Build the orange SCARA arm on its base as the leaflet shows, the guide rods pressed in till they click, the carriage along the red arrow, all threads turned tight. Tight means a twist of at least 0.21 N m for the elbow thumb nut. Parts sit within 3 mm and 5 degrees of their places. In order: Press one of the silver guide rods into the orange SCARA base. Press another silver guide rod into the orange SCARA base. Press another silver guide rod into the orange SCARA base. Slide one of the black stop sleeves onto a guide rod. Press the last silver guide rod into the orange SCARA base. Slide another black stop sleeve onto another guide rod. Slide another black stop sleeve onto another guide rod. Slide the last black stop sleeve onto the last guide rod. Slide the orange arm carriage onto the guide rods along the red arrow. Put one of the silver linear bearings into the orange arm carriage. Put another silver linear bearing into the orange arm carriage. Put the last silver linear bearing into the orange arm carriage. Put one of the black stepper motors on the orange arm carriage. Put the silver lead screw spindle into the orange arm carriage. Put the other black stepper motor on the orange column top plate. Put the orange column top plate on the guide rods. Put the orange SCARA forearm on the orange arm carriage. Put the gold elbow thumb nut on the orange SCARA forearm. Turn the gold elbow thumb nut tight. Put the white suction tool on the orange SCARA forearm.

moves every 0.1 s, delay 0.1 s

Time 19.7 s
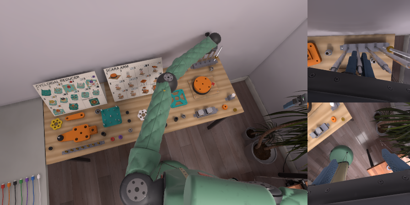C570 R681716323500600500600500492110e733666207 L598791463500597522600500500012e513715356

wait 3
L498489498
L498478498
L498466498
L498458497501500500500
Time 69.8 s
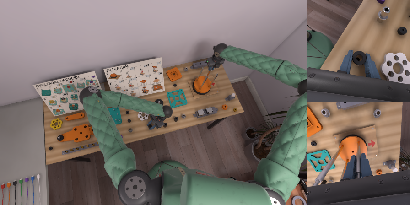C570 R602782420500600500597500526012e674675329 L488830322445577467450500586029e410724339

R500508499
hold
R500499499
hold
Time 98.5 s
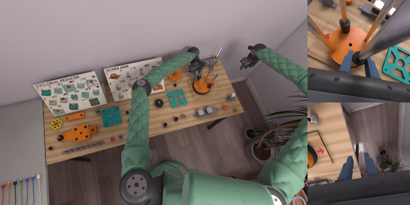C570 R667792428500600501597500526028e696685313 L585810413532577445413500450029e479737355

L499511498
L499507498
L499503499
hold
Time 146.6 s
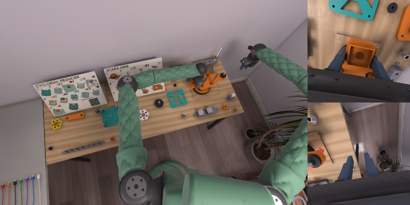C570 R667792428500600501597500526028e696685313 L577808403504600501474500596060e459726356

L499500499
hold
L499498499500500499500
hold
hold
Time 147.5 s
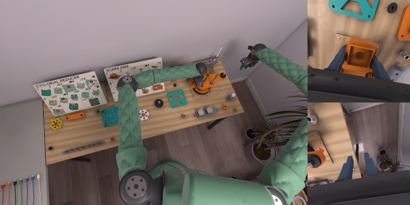C570 R667792428500600501597500526028e696686313 L577807403504600501474500596060e459726356

hold
R493493502 L499498498500500500514
R485491505500502500518
R471496511500504500500
R461506516500506500500e465514532
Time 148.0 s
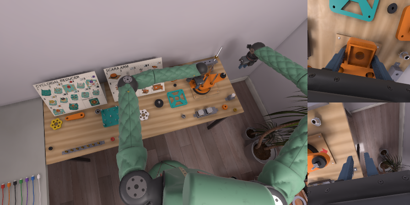C570 R662790431500600501597500523044e693685316 L577807403504600501473500596074e459725356

R454513520500507500500e458519537
R454516520500508500500e456521536 L499498500
R454519519500508500500 L500490500
R455521518500508500500 L500480499
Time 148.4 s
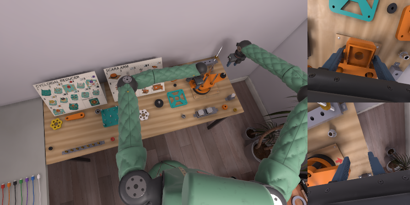C570 R642798440500600500599500512046e678690328 L577806404504600501474500596074e459725356

R457522518500507500500 L499467498
R458525517501506500500e449533530 L499455498
R464529514501505500500e450534526 L498449498
R470530512501504499500 L495448495500500501500
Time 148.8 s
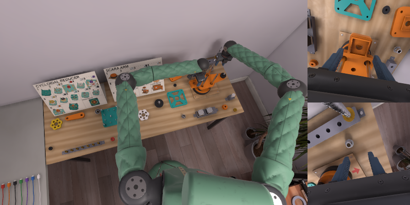C570 R626810447500600500600500503046e663699337 L577790403504600501474500596074e457717358

R481526506 L479463485499497503500
R492519502500501500500 L463482474498494505500
R499508500 L452496468498493506500
L452502467497493507472
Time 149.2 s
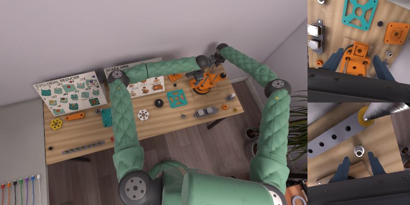C570 R621819450500600499600500500046e656706340 L564780395498600500467500595074e445711356

L450506466497492507500
L452508466497492507500
L451509467496491507500
L452510467495491508500
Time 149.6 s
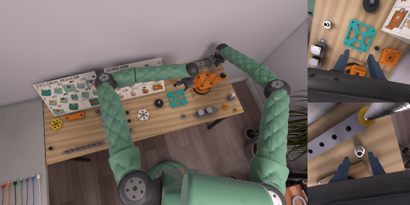C570 R621818450500600499600500501046e656706340 L544783381489599495456500590046e429711350

L452510466495491508500e471503487
L452511465495491508500e471502486
L451511465495490508500
L453511466495491507500
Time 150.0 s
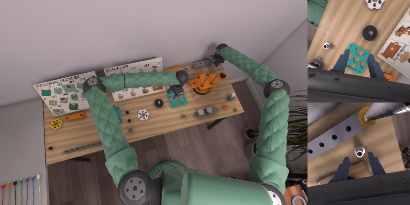C570 R621818450500600499600500501046e656706340 L524788367480597486445500583046e415711344

L452512465495491507500
L453512465494490507500
L453512465494490507500
L454512466494491507500
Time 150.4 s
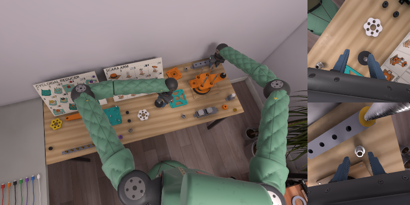C570 R621818450500600499600500501046e656706340 L504793353473593476434500575046e400713334

R500498498 L455512466494491506500e473502478
L454512465493491506500e473503476
L454512466494491506500e473504474
L455513466494492506500
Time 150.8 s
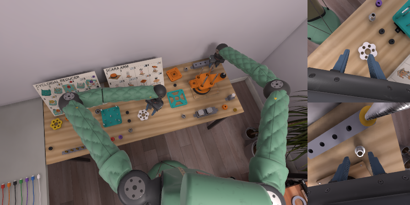C570 R620818450500600499600500501046e656706340 L485799339469588464425501566046e386714322

L457513467494492505500
R501499499 L456515466494492505500
L457516467494492504500
L459517468495493504500
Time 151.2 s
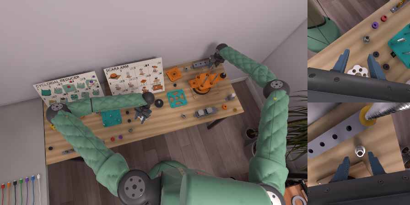C570 R620818450500600499600500501046e656707340 L466806325469583453417501556046e374715307

L463522471495494503500
L469525476496495503500e488504482
L480523484e497505493
L491518492499499501500
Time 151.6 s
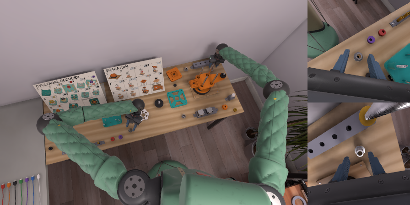C570 R620818449500600499600500500046e656707340 L453816315469579447414501550046e367716297

L499509498
hold
hold
hold
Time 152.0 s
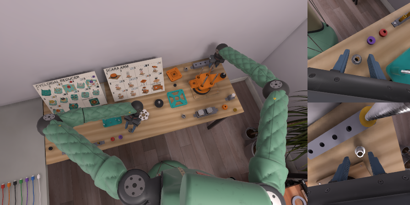C570 R620819450500600499600500501046e655707340 L453818315469578446413501550046e367717297

hold
L501499499
L502499499
L503499499
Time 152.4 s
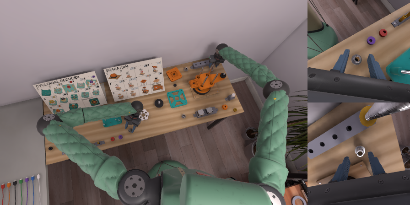C570 R620818450500600499600500501046e655707340 L453819315469579446413501550046e367717297

hold
hold
hold
R503504498501501500500 L500504500
R505510499 L500510501501500500500
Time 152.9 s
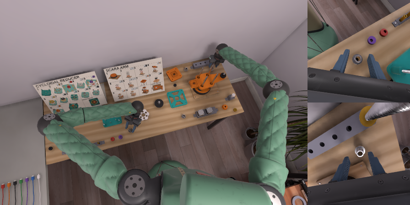C570 R620818450500600500600500500046e656707340 L453819315469579446414501550046e368718298

R504514499 L500512500
R501512499 L500511500
R501511498 L500510499
R501507498 L501507499
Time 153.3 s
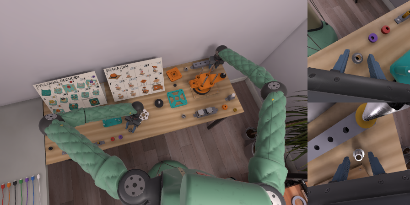C570 R621824450500600500600500500046e654712340 L453824316469579447413500550046e369720298

R500503498 L501503498
R500500499501500500500 L501500499
hold
R501498498500500500460 L501499499500500500460
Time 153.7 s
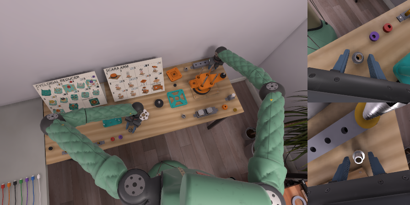C570 R621826450500600501600500500046e654713340 L453826315469579447414500550046e369721299

R501498498500500500460 L501499499500500500460
R501498499500500500460 L501498499500500500460
R501498499500500500477 L501498499500500501477
hold
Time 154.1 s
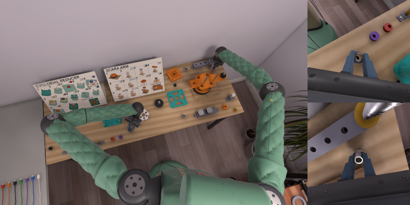C570 R621826450500600500600500500020e654713340 L453826315470579447413501550020e369721299

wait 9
L500498499
hold
hold
hold
R500488498e490501504
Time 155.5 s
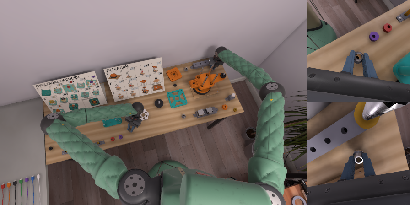C570 R622826450500600500600500500020e654713340 L453826315469579447414500550020e369721299

R500476498e494493504
R501459499e500482501
R502450497e503476500
R502441496
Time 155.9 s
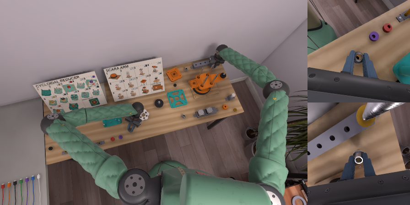C570 R621815450500600501600500500020e659701339 L453826315469579447413500550020e369721299

R500440493
R500440491e508472495
R500441487e507470496
R499445481e511470491
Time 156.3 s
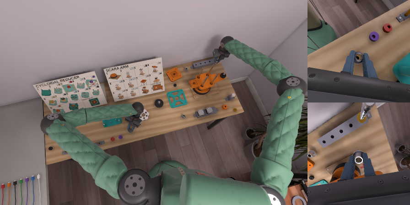C570 R621791447500600501600500500020e666685335 L453826315469579447413500550020e369721299

R498446474e515471488
R495450467e517473486
R493455461e517475485
R488461456e516476484
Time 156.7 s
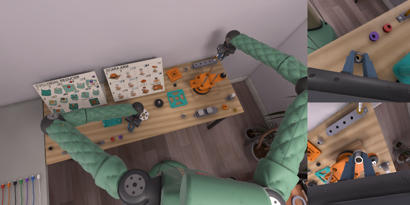C570 R619770435500600501600500500020e677670326 L453826315469579447413500550020e369721299

R483466455e512478486
R477471454
R471475454
R466481455e500487496
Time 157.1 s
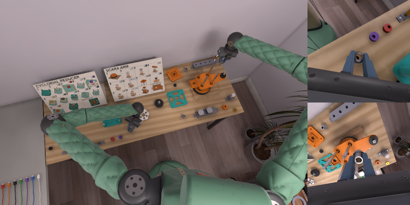C570 R611757417500600501600500500020e684660318 L453826315469579447413500550020e369721299

R462484458e493487501
R459490464e487491507
R460497469e485497511
R471504479500499500500e486502512
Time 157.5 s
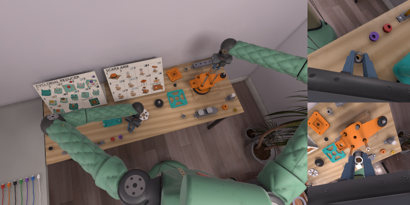C570 R595752401500600501600500500020e681654318 L453826315469579447413500550020e369721299

R486509489e489507511
R496508495
hold
hold
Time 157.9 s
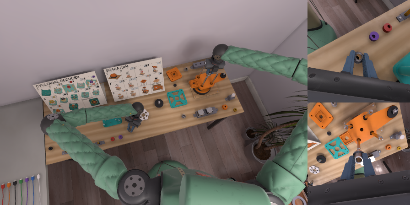C570 R589755397501600501600499500020e680655319 L453826316469579447414500550020e369721299

hold
hold
hold
hold
